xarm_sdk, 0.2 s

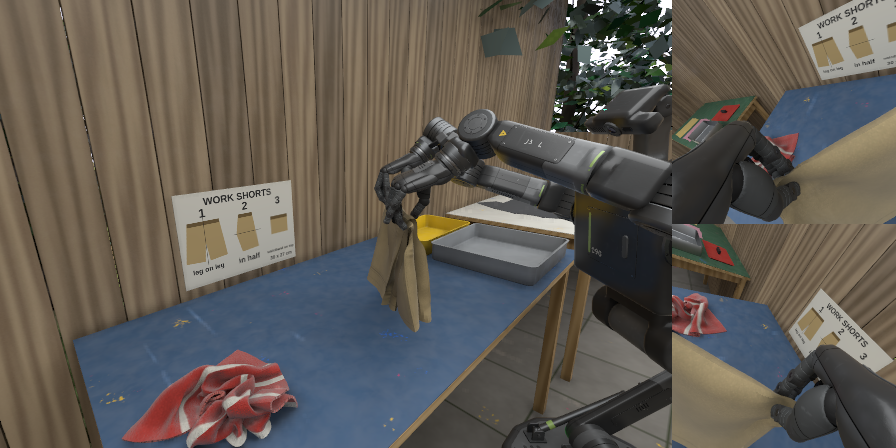R 625 -99 312, 17 12 -98, 99 0 17, 4, tips 14 36 123, 22 52 126, 4 57 124, -13 49 122, -27 49 109. L 625 104 311, 17 -12 -98, -99 0 -17, 2, tips 17 -33 123, 21 -50 126, 5 -50 123, -13 -47 122, -28 -86 110. Base. Camera 737 788 491, 4 -96 -26, -100 -3 -3
right.set_servo_cartesian([624.7, -98.9, 311.8, 170.2, -7.0, 91.4])
right.set_gripper_position(31)
right.move_thumb(14.5, 36.1, 123.4)
right.move_index(21.6, 52.4, 126.3)
right.move_middle(4.1, 56.9, 123.8)
right.move_ring(-12.9, 48.8, 122.4)
right.move_little(-27.1, 49.3, 108.7)
left.set_servo_cartesian([624.8, 104.3, 311.1, -170.2, -6.7, -91.2])
left.set_gripper_position(14)
left.move_thumb(17.5, -33.2, 123.4)
left.move_index(21.4, -50.0, 125.6)
left.move_middle(4.8, -49.5, 123.4)
left.move_ring(-12.7, -47.2, 121.8)
left.move_little(-27.6, -85.7, 109.7)
base.move(0.0, 0.0, 0.0)

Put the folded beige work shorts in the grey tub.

right.set_servo_cartesian([624.6, -98.8, 312.3, 170.2, -7.0, 91.4])
right.set_gripper_position(0)
right.move_thumb(20.6, 71.7, 104.6)
right.move_index(18.2, 25.8, 112.8)
right.move_middle(4.5, 49.8, 120.4)
right.move_ring(-12.0, 47.0, 121.7)
right.move_little(-27.0, 49.4, 108.7)
left.set_servo_cartesian([624.9, 104.5, 311.5, -170.2, -6.7, -91.2])
left.set_gripper_position(0)
left.move_thumb(19.9, -67.2, 107.1)
left.move_index(18.0, -26.9, 113.1)
left.move_middle(4.9, -42.1, 119.4)
left.move_ring(-12.6, -46.8, 121.7)
left.move_little(-27.5, -85.7, 109.7)
